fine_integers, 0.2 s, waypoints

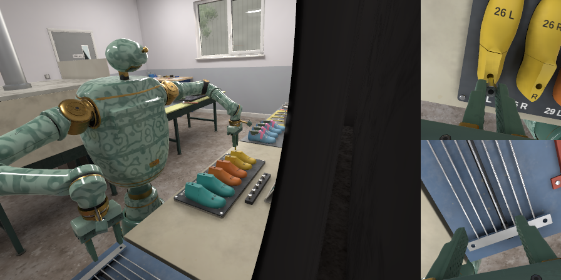R 365 -400 142, 1 0 -100, -16 -99 0, 60. L 341 462 113, 0 -1 -100, 0 -100 1, 13. Base. Camera 873 -620 625, -51 78 -37, 85 53 -6
36486,-39965,14151,31301,-2486,90,5973,34114,46200,11295,31355,26,12,1329,0,0,0

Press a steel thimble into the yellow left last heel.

36491,-39976,14145,31299,-2489,88,5973,34127,46201,10757,31370,17,41,0,1,-7,0
